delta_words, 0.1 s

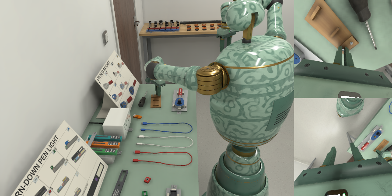R 403 555 1401, 0 100 0, -80 0 -60, 46. L 7 846 1442, 0 100 0, -52 0 85, 8. Base. Camera 875, -4 52 85, 100 8 0

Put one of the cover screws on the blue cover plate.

R right 0 tipaway 0 L up 11 close 8 B500500500
